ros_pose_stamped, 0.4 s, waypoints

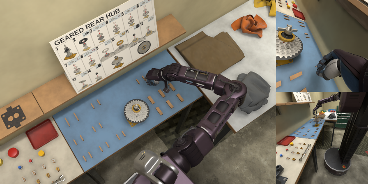R 434 -341 942, 0 0 -100, 91 41 0, 5, tips 13 30 104, 20 46 105, 5 50 105, -8 36 47, -18 35 43. Base. Camera 16 119 2256, 30 -26 -92, -67 -74 -1
pose: {position: {x: 0.4337, y: -0.3415, z: 0.9424}, orientation: {x: 0.543, y: 0.840, z: -0.002, w: 0.002}}
gripper: {position: 0.0055}
thumb: {thumb_x: 0.0127, thumb_y: 0.0297, thumb_z: 0.1040}
index: {index_x: 0.0200, index_y: 0.0456, index_z: 0.1051}
middle: {middle_x: 0.0052, middle_y: 0.0499, middle_z: 0.1048}
ring: {ring_x: -0.0084, ring_y: 0.0355, ring_z: 0.0473}
little: {little_x: -0.0185, little_y: 0.0349, little_z: 0.0430}
base: {forward: 0.0000, left: 0.0000, turn_left: 0.000}

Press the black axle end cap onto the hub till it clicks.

pose: {position: {x: 0.4043, y: -0.2486, z: 0.9798}, orientation: {x: 0.444, y: 0.896, z: 0.002, w: -0.001}}
gripper: {position: 0.0000}
thumb: {thumb_x: 0.0137, thumb_y: 0.0374, thumb_z: 0.1021}
index: {index_x: 0.0188, index_y: 0.0410, index_z: 0.1041}
middle: {middle_x: 0.0051, middle_y: 0.0454, middle_z: 0.1029}
ring: {ring_x: -0.0085, ring_y: 0.0357, ring_z: 0.0470}
little: {little_x: -0.0180, little_y: 0.0342, little_z: 0.0437}
base: {forward: 0.0000, left: -0.0001, turn_left: 0.000}
